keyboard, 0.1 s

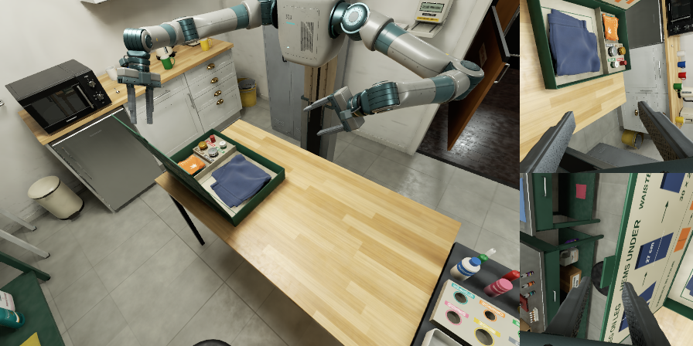R -474 469 721, -16 82 -55, 57 53 63, 46. L 141 545 732, -59 61 52, -46 -79 41, 90. Base. Camera 978, -8 74 67, 99 11 0

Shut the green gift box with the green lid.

R> a1 f2 s2
